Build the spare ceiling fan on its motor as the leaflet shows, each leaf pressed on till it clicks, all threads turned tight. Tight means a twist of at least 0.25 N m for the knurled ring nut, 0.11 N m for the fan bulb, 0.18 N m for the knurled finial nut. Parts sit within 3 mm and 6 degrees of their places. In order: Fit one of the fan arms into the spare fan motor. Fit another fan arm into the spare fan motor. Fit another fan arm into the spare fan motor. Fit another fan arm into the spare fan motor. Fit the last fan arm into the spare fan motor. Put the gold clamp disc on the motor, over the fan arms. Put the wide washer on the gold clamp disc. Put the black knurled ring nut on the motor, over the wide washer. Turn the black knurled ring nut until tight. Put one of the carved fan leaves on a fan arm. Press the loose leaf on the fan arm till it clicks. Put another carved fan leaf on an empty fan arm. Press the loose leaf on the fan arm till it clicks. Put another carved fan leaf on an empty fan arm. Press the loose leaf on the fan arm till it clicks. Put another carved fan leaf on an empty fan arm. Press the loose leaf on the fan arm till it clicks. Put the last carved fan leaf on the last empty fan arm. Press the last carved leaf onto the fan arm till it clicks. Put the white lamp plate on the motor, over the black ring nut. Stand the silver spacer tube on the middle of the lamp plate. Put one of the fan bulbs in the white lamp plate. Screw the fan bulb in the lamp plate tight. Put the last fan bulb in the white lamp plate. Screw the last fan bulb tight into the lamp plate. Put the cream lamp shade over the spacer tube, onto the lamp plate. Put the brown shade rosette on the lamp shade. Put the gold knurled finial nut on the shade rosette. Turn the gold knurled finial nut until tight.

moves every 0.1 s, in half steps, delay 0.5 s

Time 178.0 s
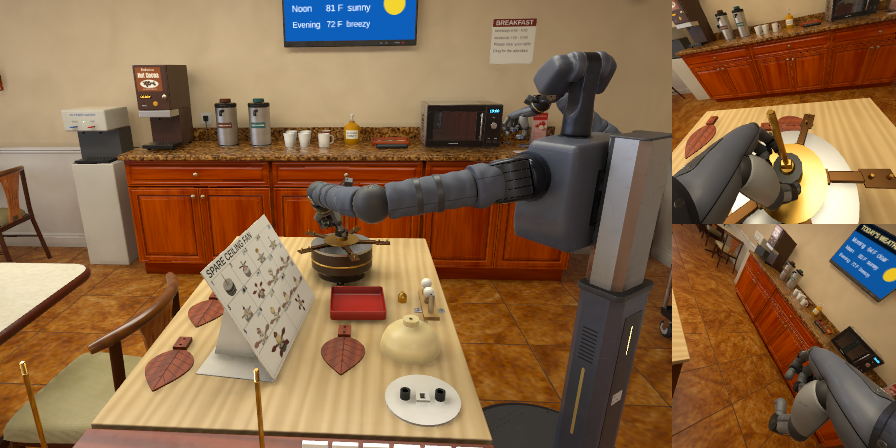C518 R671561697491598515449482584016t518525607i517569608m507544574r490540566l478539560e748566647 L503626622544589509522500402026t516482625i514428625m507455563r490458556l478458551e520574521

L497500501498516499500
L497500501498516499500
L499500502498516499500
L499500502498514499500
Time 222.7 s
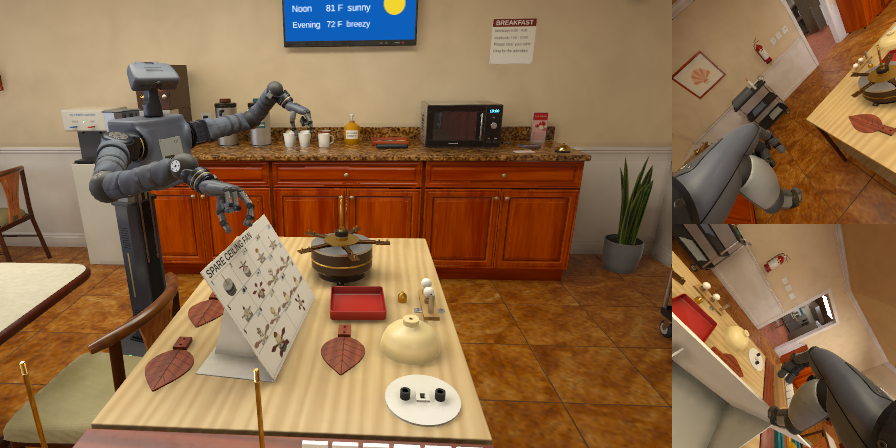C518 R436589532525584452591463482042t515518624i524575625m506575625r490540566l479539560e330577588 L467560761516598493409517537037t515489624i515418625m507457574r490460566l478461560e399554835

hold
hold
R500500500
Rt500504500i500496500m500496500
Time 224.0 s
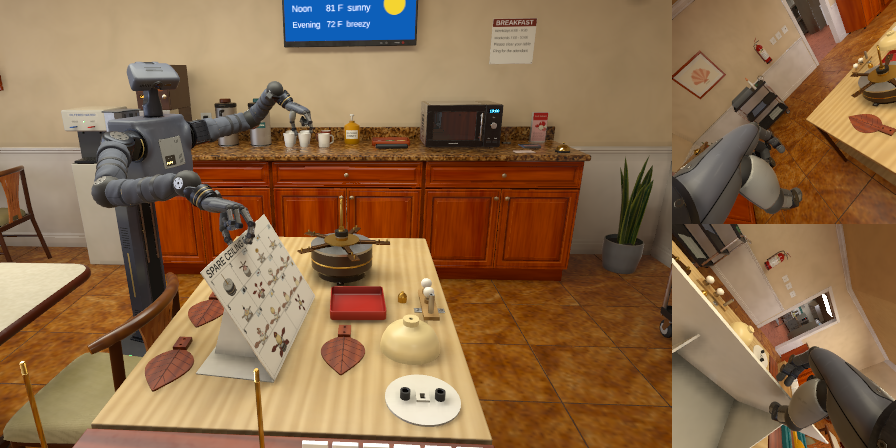C518 R436600530525584452591462481029t515524624i524568625m506568625r490540566l479539560e330581589 L467560761516598493409517537037t515489624i515418625m507457574r490460566l478461560e399554835

Rt500504500i500494500m500495500
Rt500505500i500494500m500495500
Rt500505500i500494500m500495500
Rt500505500i500495500m500495500
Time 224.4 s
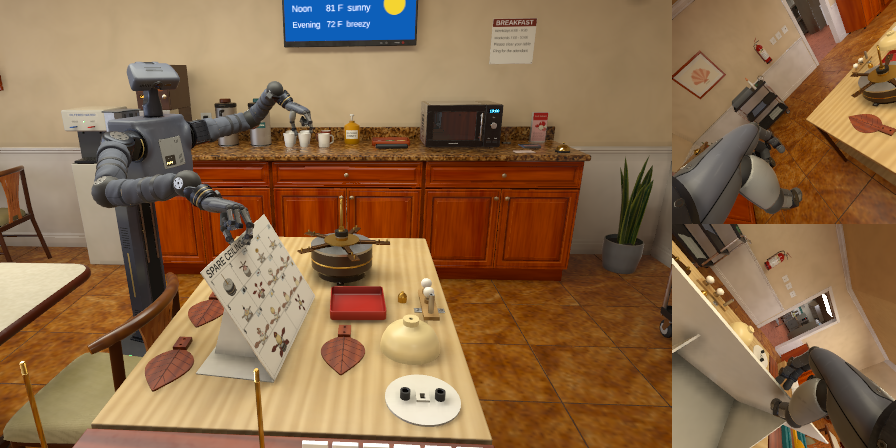C518 R436600530525584452591462481018t515529624i524562626m506562625r490540566l479539560e330581589 L467560761516598493409517537037t515489624i515418625m507457574r490460566l478461560e399554835

Rt500505500m500496500
Rt500504499i499497499m500499499r500500499
Rt501509497i498495498m500497498r500500497l500500498
Rt501514494i498493496m499495496
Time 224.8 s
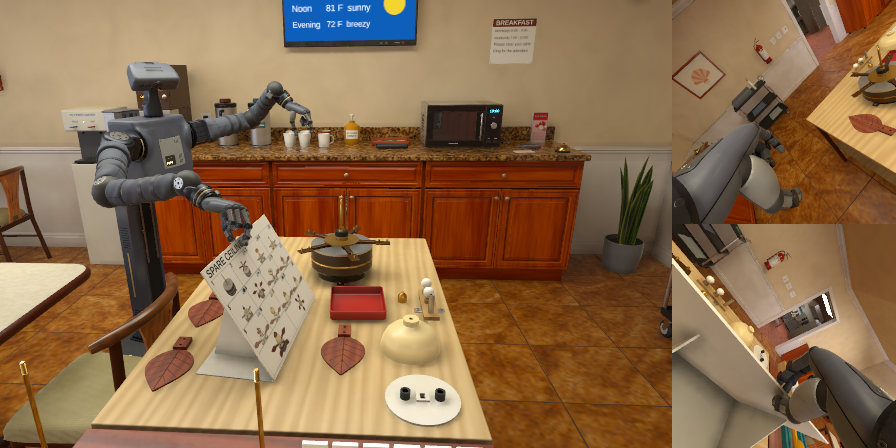C518 R436600530525584452591462481006t515535624i524555626m506555625r490540566l479539560e330581589 L467560761516598493409517537037t515489624i515418625m507457574r490460566l478461560e399554835

Rr500500497l500500497
Rt501515495i498491497m499494498r500500497
Rr500500497l501501498
Rr500500497l501501498
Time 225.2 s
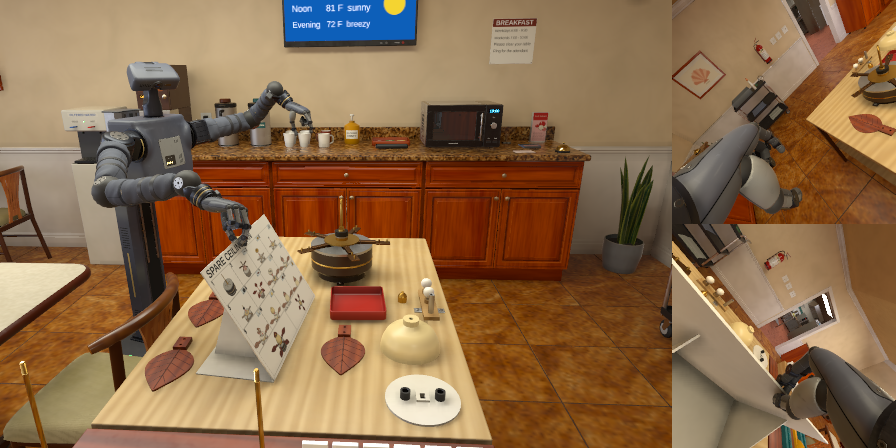C518 R436600530525584452591462481000t515537625i524552626m506552625r490540566l479539559e330581589 L467560761516598493409517537037t515489624i515418625m507457574r490460566l478461560e399554835

Rm500495497r500500497l500501498
hold
R498492499500498500500r500501497l500500498
R496484495500496500500
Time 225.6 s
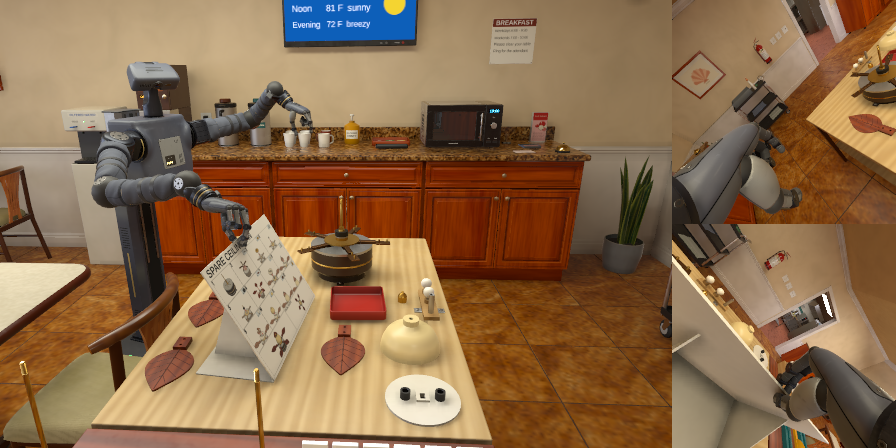C518 R436600530525584452591462481000t515538624i524552626m505551625r490540562l479539556e330581589 L467560761516598493409517537037t515489624i515418625m507457574r490460566l478461560e399554835

R492480485500496500500l500501498
R487484477500494500500
R485494476497494501500r499501499
R485506476497494501500
R491514484500496500500
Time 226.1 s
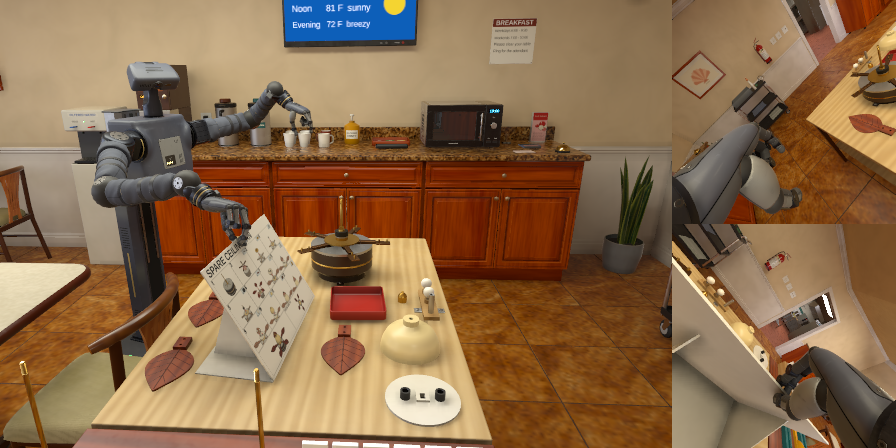C518 R436599530526584452591462482000t515537624i524551626m506551625r491540558l479540553e330581589 L467560761516598493409517537037t515489624i515418625m507457574r490460566l478461560e399554835

R497516494500496500500r500502499
R500514500
R502510501
hold
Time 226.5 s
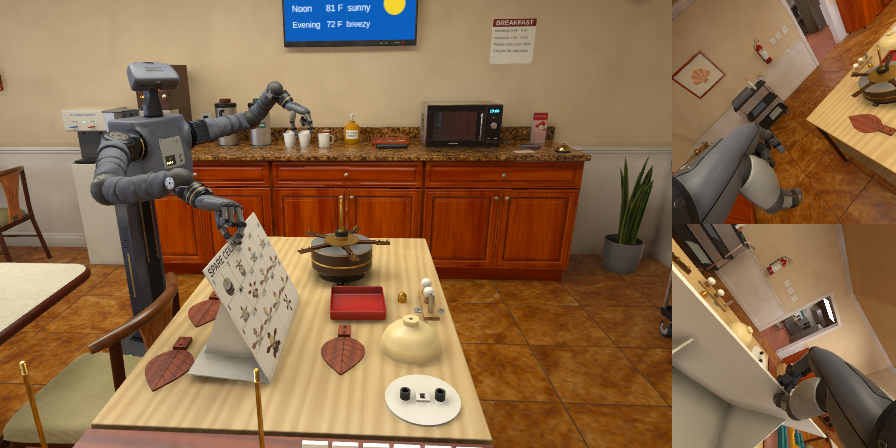C518 R434597526527584453592462486000t515538624i524551626m506551625r490541556l478541551e330579588 L467560761516598493409517537037t515489624i515418625m507457574r490460566l478461560e399554835

hold
Rt501508498i499496499m500498499
R504506502t501500500i500500501m500499500
R504504502t500499500i500502500m500502500
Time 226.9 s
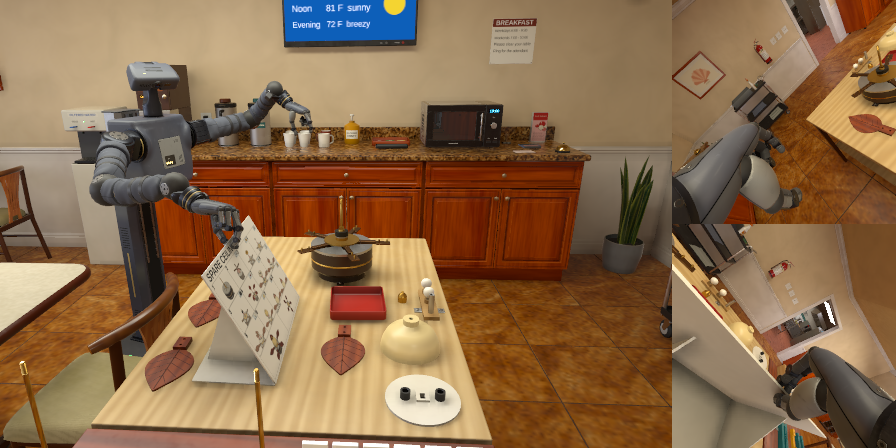C518 R433599524529583453592462488000t514538624i524551626m506551625r490543556l478542551e330579588 L466560761516598493409518537037t515489624i515418625m507457574r490460566l478461560e399554834

R504498502t500498500i501506501m500503500
R503472499t500498499i501508501m500505500
R499446506502500501500t501494499i501514500m500509500r500499502l500499502
R480444542505498503500t501485499i500519500m500516501r500496503l500499504
R459460578510496507500t501476499i500521499m500522501r500499505l500499503
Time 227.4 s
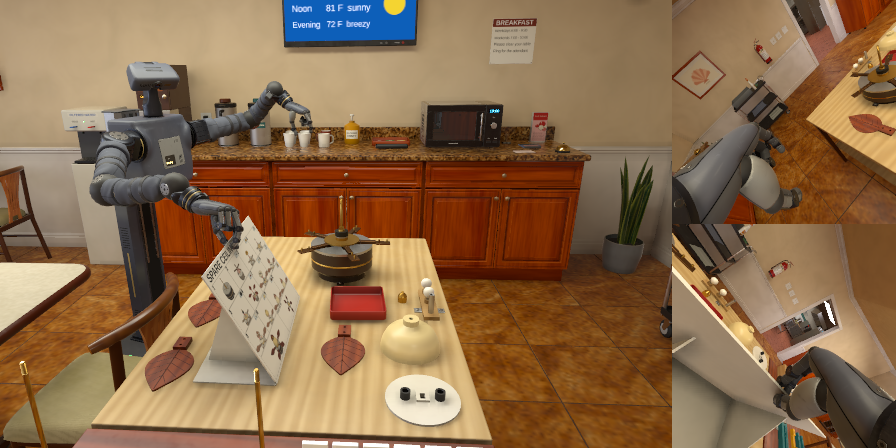C518 R433599524529583453592462488000t514536625i524551626m506551625r490543556l478541551e330579588 L466560761516598493409517537037t515489624i515418625m507457574r490460566l478461560e399554835

R446482598513494509500t500485500i500517499r500499504l501498503
R444492606515494510500t500495500i500509499l501498503e422486485
R444500609517494511500t500502500r500501504l501499503
R444502609516494513500r500501504
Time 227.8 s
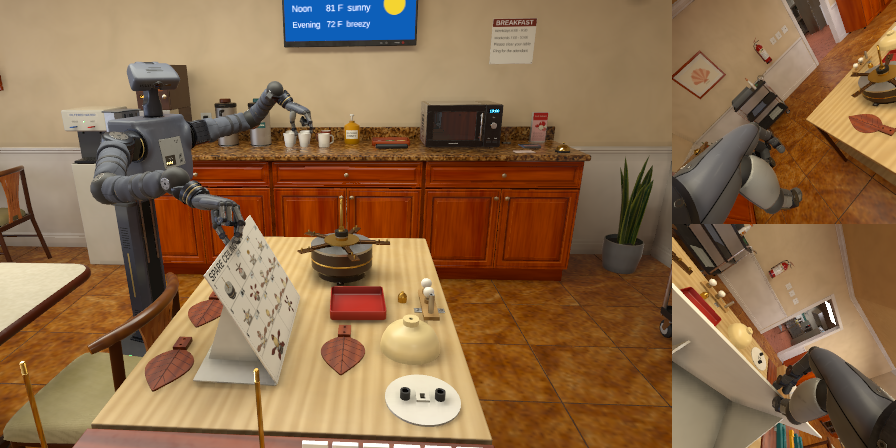C518 R433594524528584454592463488011t514531624i524556627m506557625r490543556l478541552e330577588 L467560761516598493409517537037t515489624i515418625m507457574r490460566l478461560e399554835

R444510609516494513500r500500502l500500502
R447524603518494512500r500499501
R455556585518494512500r500499501
R466588564518496512500
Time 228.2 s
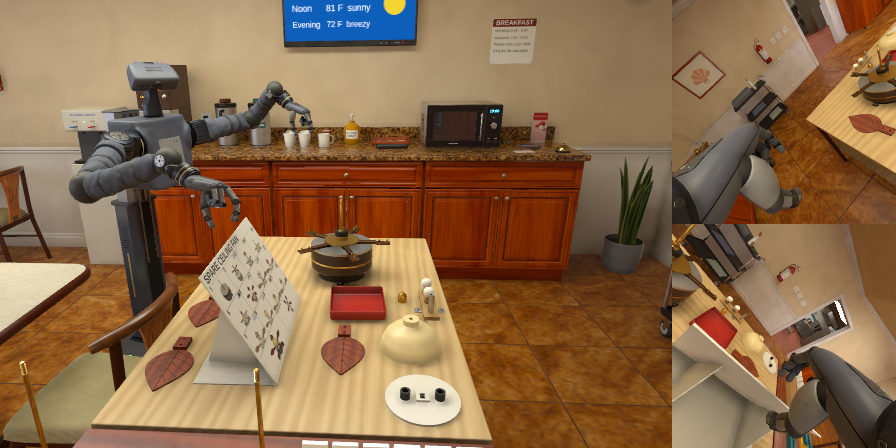C518 R423588544525589461594469489051t515512624i524578626m506578626r490540561l479539556e315575584 L467560761516598493409517537037t515489624i515418625m507457574r490460566l478461560e399554835

R480610542518496512500
R489620526517496511500
R494622511516496513500
R498622504516496513500
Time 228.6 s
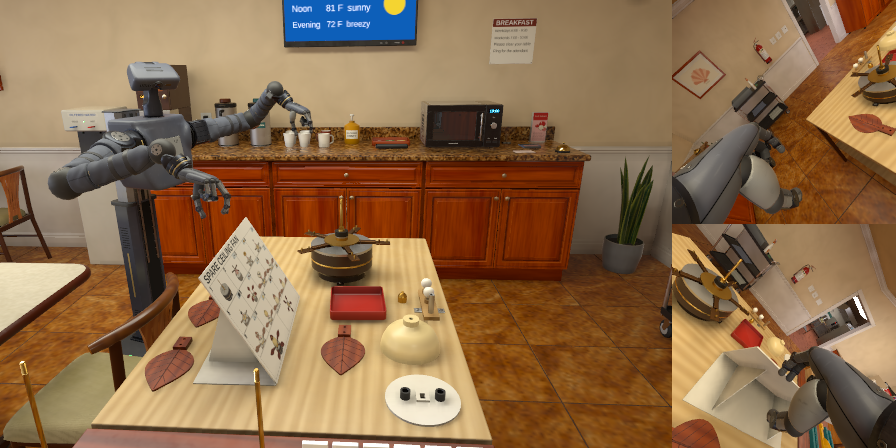C518 R411591568519594472597478490050t515514624i524579625m506579626r490541565l479538559e302572584 L467560761516598493409517537037t515489624i515418625m507457574r490460566l478461560e399554834

R500624500517498511500
R501620498515498510500e521534507
R501598498511498508500
R501568498508498506500
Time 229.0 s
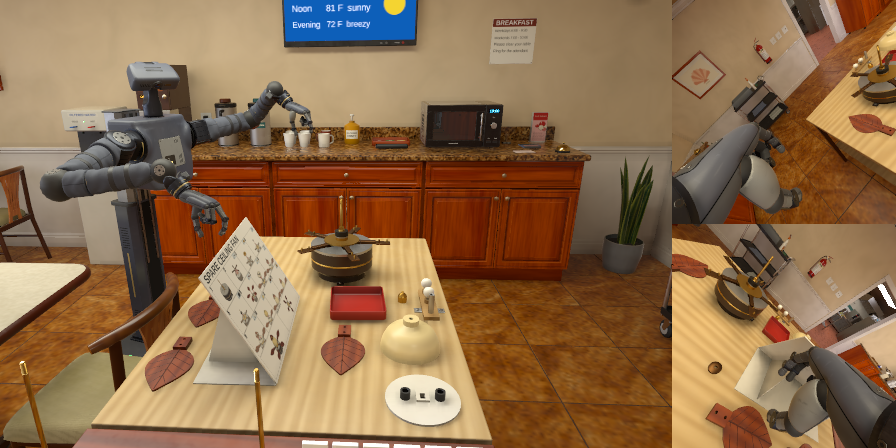C518 R406613578511598485599487491050t515514624i524579625m506579626r490540566l478538559e297575584 L467560761516598493409517537037t515489624i515418625m507457574r490460566l478461560e399554835

R499536502
hold
R500498500
hold
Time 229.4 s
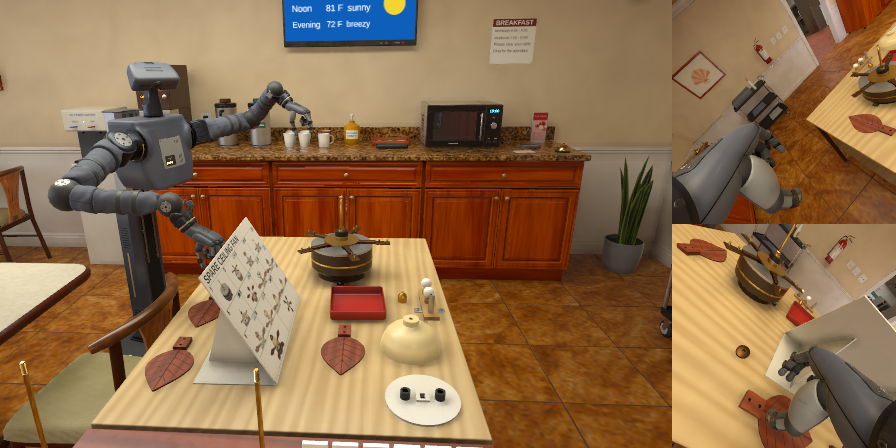C518 R405640579502600497600497492050t515514624i524579625m506579626r490540566l479538559e301583586 L467560761516598493409517537037t515489624i515418625m507457574r490460566l478461560e399554835

hold
hold
R499512497
R497526496501502498500
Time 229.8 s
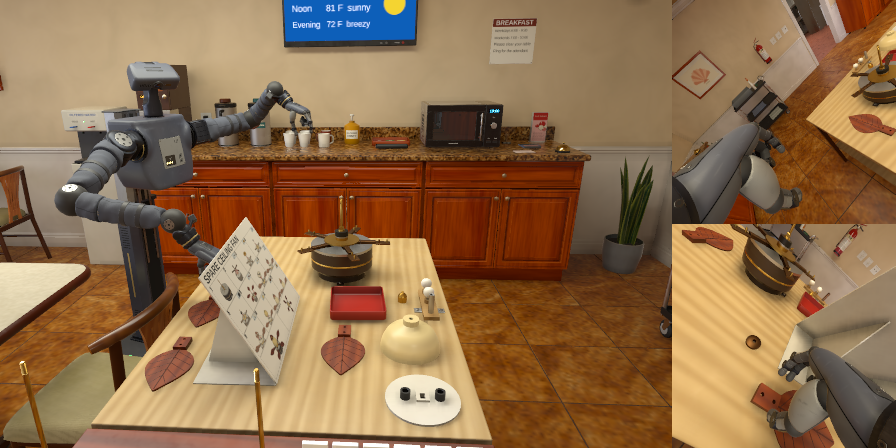C518 R405649579499600501600501493050t515514624i524579625m506579626r490540566l479538559e303586587 L467560761516598493409517537037t515489624i515418625m507457574r490460566l478461560e399554835

R497540496499502497500
R497546496
R498540499
R500528500
hold
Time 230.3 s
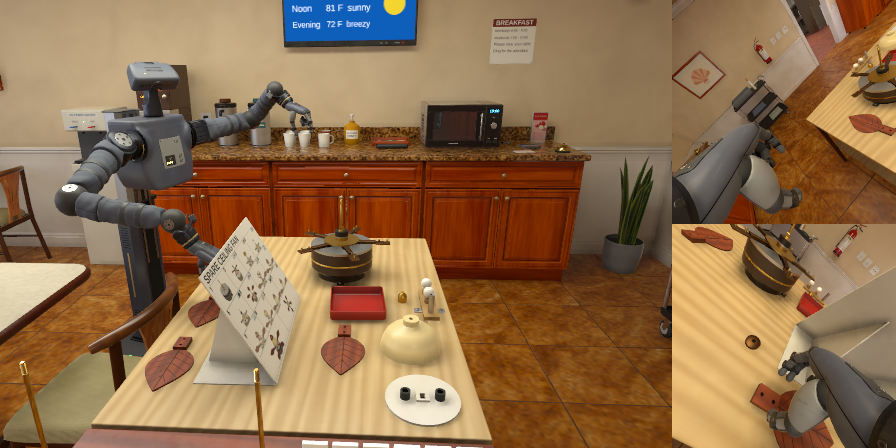C518 R405650579499600500600501493050t515514624i524579625m506579626r490540566l479538559e304586587 L467560761516598493409517537037t515489624i515418625m507457574r490460566l478461560e399554835

hold
R500500500
hold
Rt500504500i500496500m501495500
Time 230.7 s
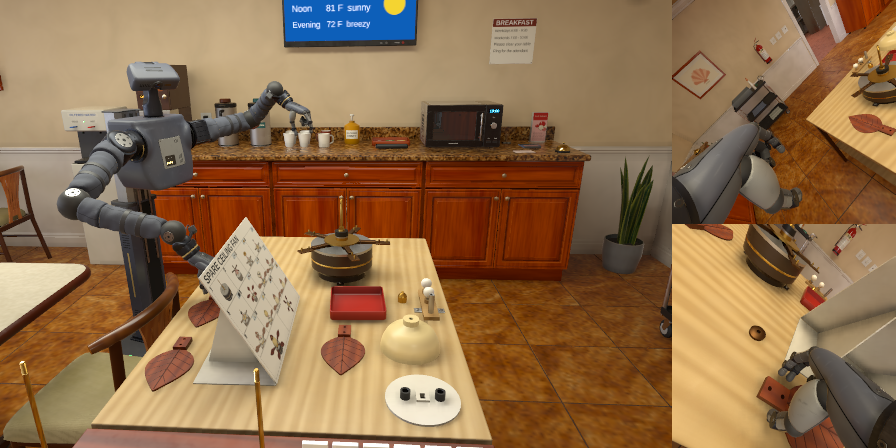C518 R405659578501600500600499492050t515514624i524579625m506579626r490540566l479538559e304590588 L467560761516598493409517537037t515489624i515418625m507457574r490460566l478461560e399554835

Rt500505500i500495500
Rt500505500i500495500m500494500
Rt500504500i500495500m500494500
Rt500504500i500495500m500494500
Ri500495500m500494500
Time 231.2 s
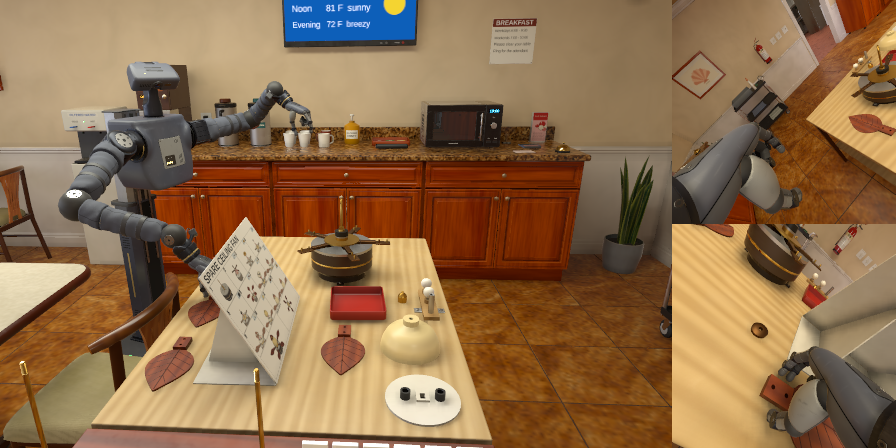C518 R405660578501600500600499492050t515514624i524579625m506579626r490540566l479538559e304591588 L467560761516598493409517537037t515489624i515418625m507457574r490460566l478461560e399554835

Rt500504500i500495500m500494500
Rt500499500i500495500m500499499
Ri500495500
Rt500508499i499498499m500495498
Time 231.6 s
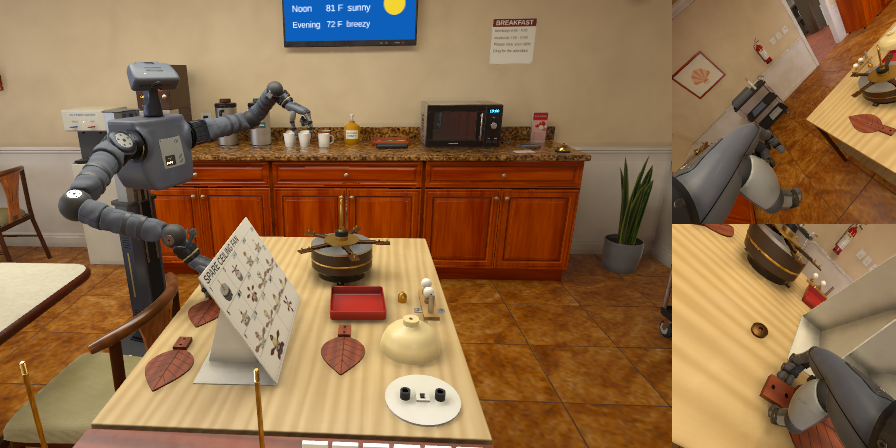C518 R405660578501600500600499492036t515520624i524572625m506571626r490540566l479538559e304591588 L467560761516598493409517537037t515489624i515418625m507457574r490460566l478461560e399554835

Rt502521496i499493498m499489497r500501498l501501498
Rt503531491i498488496m499485495r500500497
Rt503532489i498486495m499484493r500500497l501501497
Rt503532489i498485495m499483493r500500497
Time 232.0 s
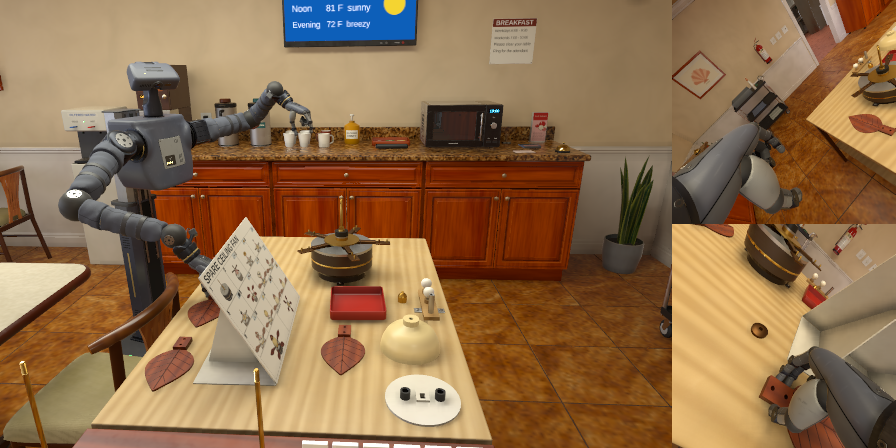C518 R405660578501600500600499492032t515520624i524567626m507567626r490540566l479538559e304591588 L467560761516598493409517537037t515489624i515418625m507457574r490460566l478461560e399554835

Rr500500497l500500498
Rr500500497l500500498
Rr500500497l500500498
R500494500
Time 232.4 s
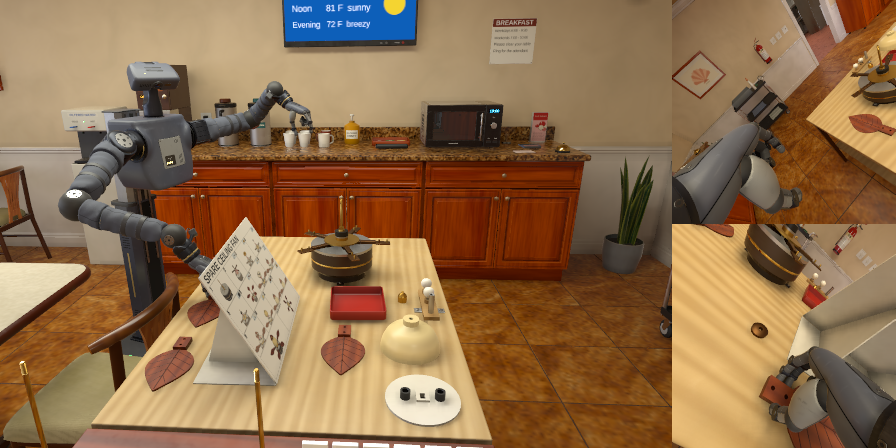C518 R405660578501600500600499492028t515523624i524566625m506566625r490540563l479539557e304591588 L467560761516598493409517537037t515489624i515418625m507457574r490460566l478461560e399554835

R500468500500504500500r500501498l500501498
R500436500500508500500
R499406502500516500500
R502388508500524500500t502531489r499501498l500501499
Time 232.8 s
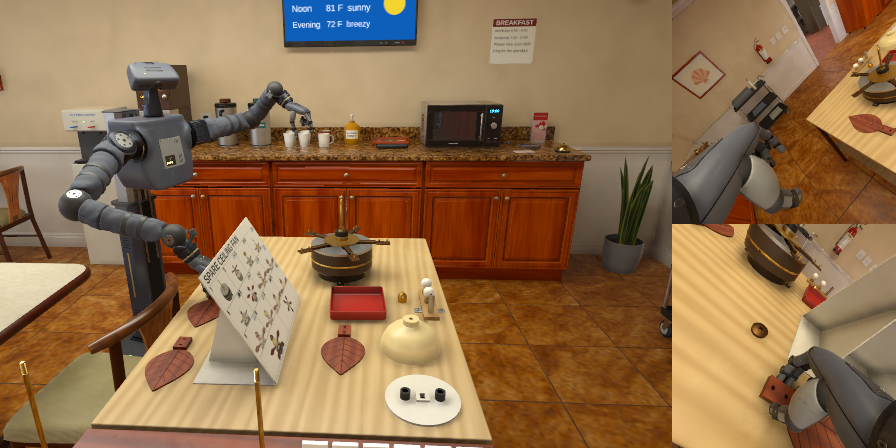C518 R405660578501600500600499492028t515523624i524566625m505566625r490540560l479540554e304591588 L467560761516598493409517537037t515489624i515418625m507457574r490460566l478461560e399554835

R514386528500528500500
R526400550499530502500
R540430578499530502500
R549460599499528502500e577524509
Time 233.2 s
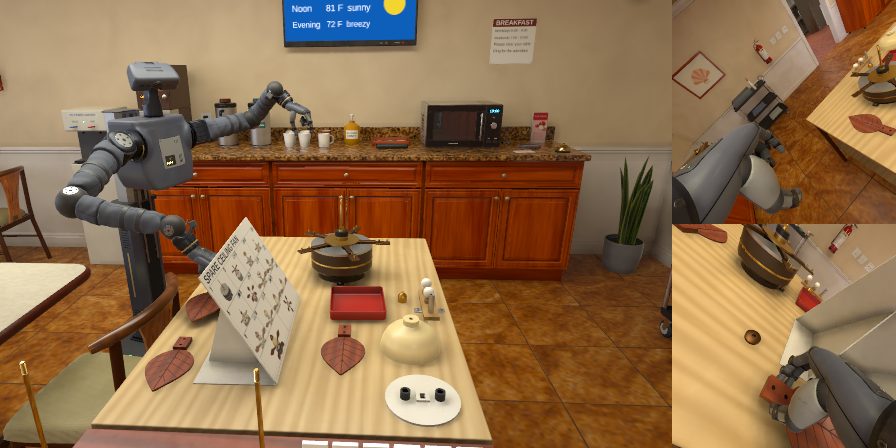C518 R405651578501600500599499488028t515523624i524566625m505566625r491541558l479541552e303588587 L467560761516598493409517537037t515489624i515418625m507457574r490460566l478461560e399554835

R556484607499528502500e594534519
R562494605497530501500e608540531
R577500593497530501500e624536543
R592500574499528502500
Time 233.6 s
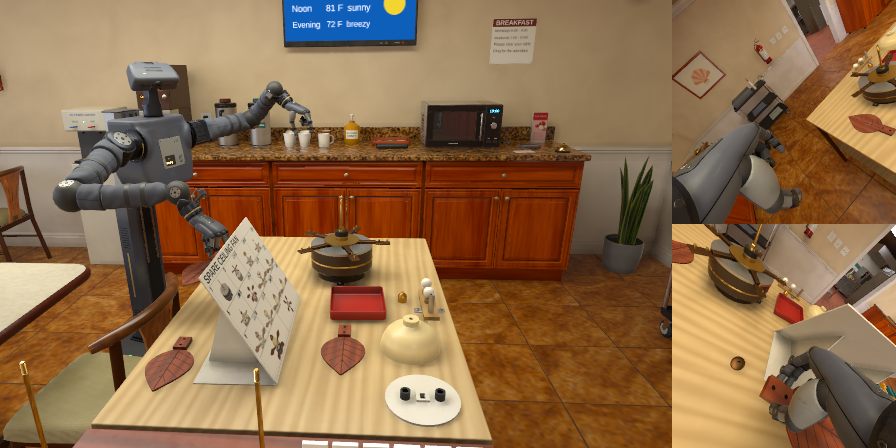C518 R408628586501600499594499467028t515523624i523566625m505566625r490542556l478542551e304583586 L467560761516598493409517537037t515489624i515418625m507457574r490460566l478461560e399554835

R607500541499528502500
R616500512500528500500
R618500483498528499500
R613500463497528501500
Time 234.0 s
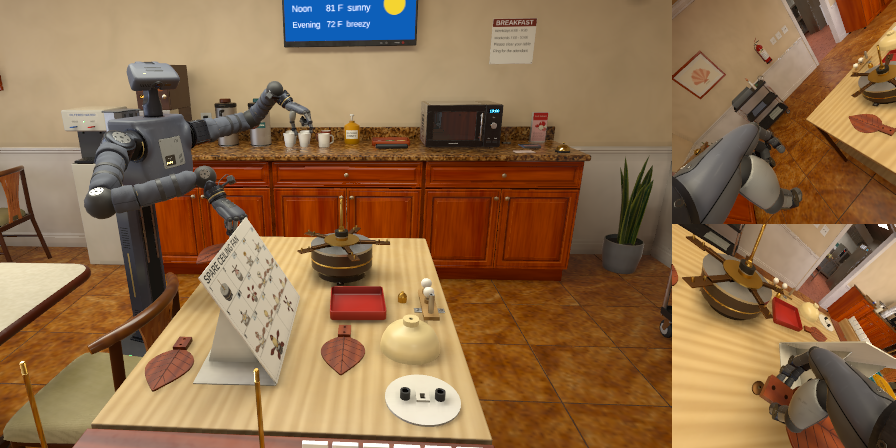C518 R421625608500600498585499447028t515523624i523566625m505566625r490542556l478542551e323590590 L467560761516598493409517537037t515489624i515418625m507457574r490460566l478461560e399554835

R597500459498524499500
R581500464498520499500
R571500465498518499500
R559506470498516499500
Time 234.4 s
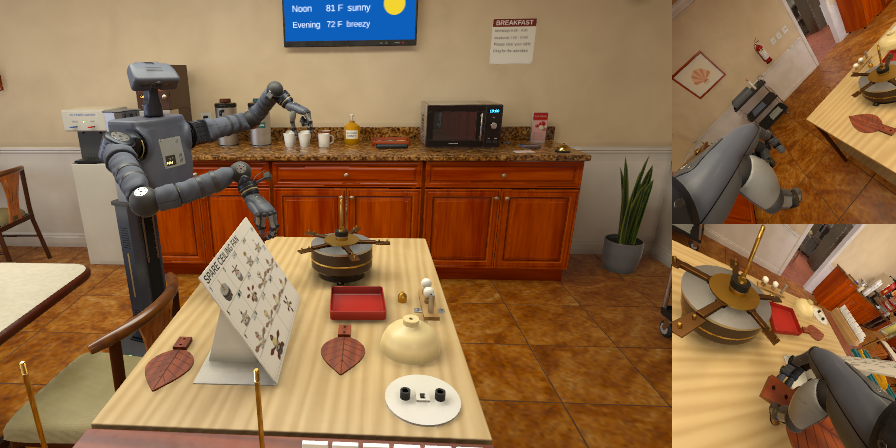C518 R445625615498600499571500430028t515523624i524566625m505566625r490542556l478542551e350593603 L467560761516598493409517537037t515489624i515418625m507457574r490460566l478461560e399554834

R546512477498512499500
R526510485
Rt501531489m500482492r500501500
R499502493499500497500
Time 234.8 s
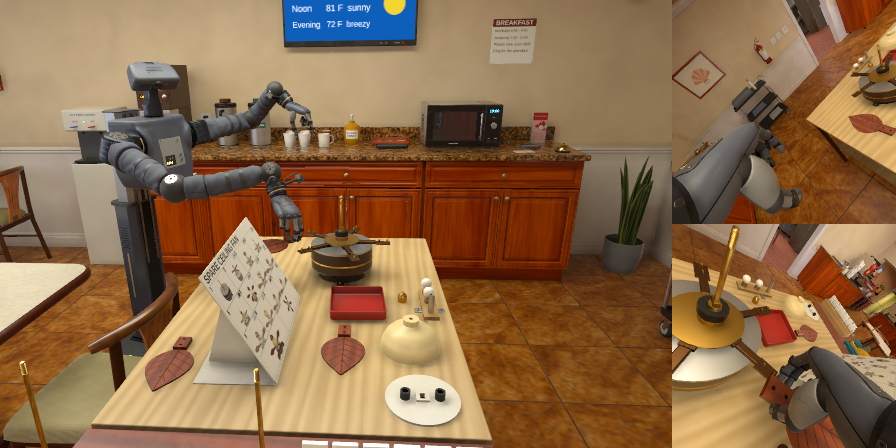C518 R465625607497600498558501418028t515523624i523566625m505566625r490542556l478542551e369586618 L467560761516598493409517537037t515489624i515418625m507457574r490460566l478461560e399554834

hold
R499502497498500499500
R503504499496502500500
R503508499496502500500
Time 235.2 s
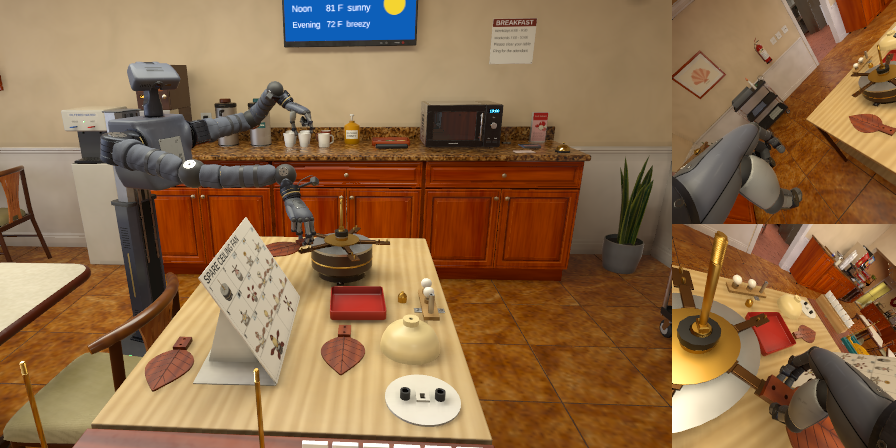C518 R473627604496600498552500415028t515523624i524566625m505566625r490542556l478542551e381577633 L467560761516598493409517537037t515489624i515418625m507457574r490460566l478461560e399554835

hold
hold
hold
R500502500
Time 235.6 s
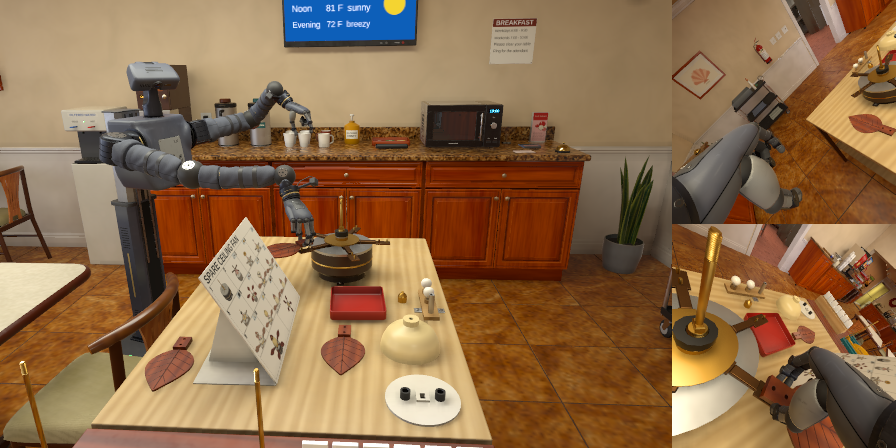C518 R473627603498600497552499414028t514523624i524566625m506566625r490543556l478542551e380578633 L467560761516598493409517537037t515489624i515418625m507457574r490460566l478461560e399554834

R504502502499502502500
R504504502
R502504501
R498508499
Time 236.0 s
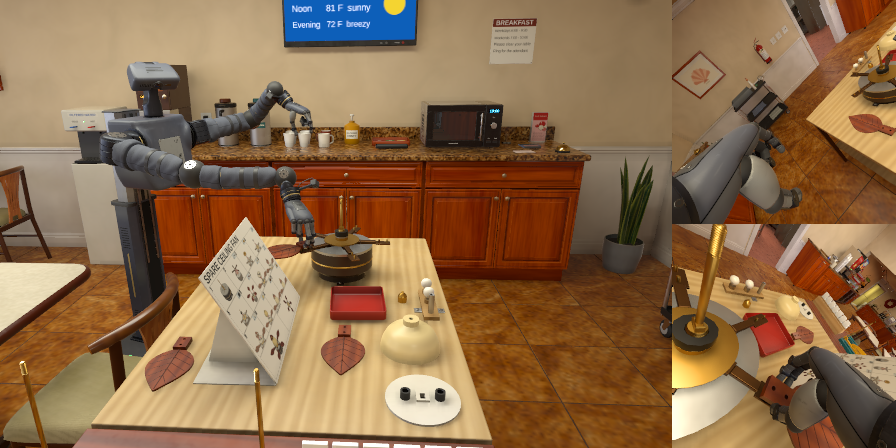C518 R473628603498600496551498414028t514523624i524566625m506566625r490543556l478542551e381578634 L467560761516598493409517537037t515489624i515418625m507457574r490460566l478461560e399554835

R496508498
R496508498
R498508499
R498510499
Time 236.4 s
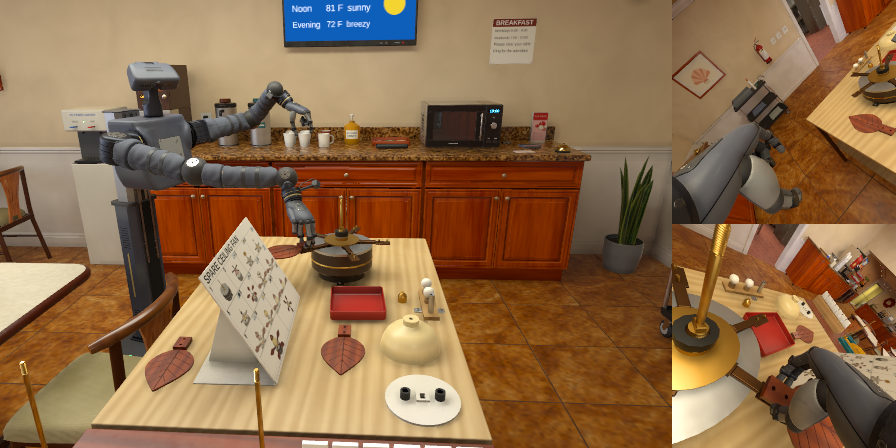C518 R474629603497600495550498414028t514523624i524566625m506566625r490543556l478542551e382577637 L467560761516598493409517537037t515489624i515418625m507457574r490460566l478461560e399554835

Rt503531489i498486496
hold
hold
R502502496
